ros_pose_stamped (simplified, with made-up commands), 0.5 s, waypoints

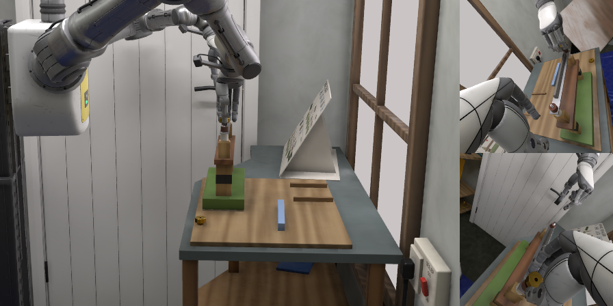R 489 -110 258, -1 0 -100, 13 99 0, 21, tips 15 31 134, 25 68 135, 7 69 135, -11 64 132. L 524 201 306, 0 0 -100, -50 87 0, 20, tips 14 -26 134, 16 -76 135, 7 -47 80, -11 -43 71. Camera 232 -1849 609, 15 96 -25, 99 -15 1
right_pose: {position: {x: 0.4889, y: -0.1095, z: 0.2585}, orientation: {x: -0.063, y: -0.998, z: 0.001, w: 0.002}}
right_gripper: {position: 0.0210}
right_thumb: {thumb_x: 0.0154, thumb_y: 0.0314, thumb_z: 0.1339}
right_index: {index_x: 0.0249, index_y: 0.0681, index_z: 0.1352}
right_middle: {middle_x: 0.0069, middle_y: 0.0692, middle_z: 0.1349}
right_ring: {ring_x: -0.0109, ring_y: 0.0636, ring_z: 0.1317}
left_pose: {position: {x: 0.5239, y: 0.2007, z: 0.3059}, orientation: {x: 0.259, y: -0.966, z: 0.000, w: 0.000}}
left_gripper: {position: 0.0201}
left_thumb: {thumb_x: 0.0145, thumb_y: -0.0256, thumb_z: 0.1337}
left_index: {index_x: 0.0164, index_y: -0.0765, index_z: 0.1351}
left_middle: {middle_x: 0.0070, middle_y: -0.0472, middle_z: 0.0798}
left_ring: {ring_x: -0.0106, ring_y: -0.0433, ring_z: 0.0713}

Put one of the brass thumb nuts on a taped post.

right_pose: {position: {x: 0.4891, y: -0.1099, z: 0.2570}, orientation: {x: -0.072, y: -0.997, z: 0.001, w: -0.002}}
right_gripper: {position: 0.0281}
right_thumb: {thumb_x: 0.0152, thumb_y: 0.0267, thumb_z: 0.1338}
right_index: {index_x: 0.0251, index_y: 0.0728, index_z: 0.1353}
right_middle: {middle_x: 0.0069, middle_y: 0.0735, middle_z: 0.1351}
right_ring: {ring_x: -0.0109, ring_y: 0.0684, ring_z: 0.1317}
left_pose: {position: {x: 0.5243, y: 0.2011, z: 0.3058}, orientation: {x: 0.258, y: -0.966, z: 0.001, w: 0.000}}
left_gripper: {position: 0.0203}
left_thumb: {thumb_x: 0.0147, thumb_y: -0.0262, thumb_z: 0.1338}
left_index: {index_x: 0.0162, index_y: -0.0760, index_z: 0.1350}
left_middle: {middle_x: 0.0069, middle_y: -0.0474, middle_z: 0.0800}
left_ring: {ring_x: -0.0107, ring_y: -0.0433, ring_z: 0.0714}
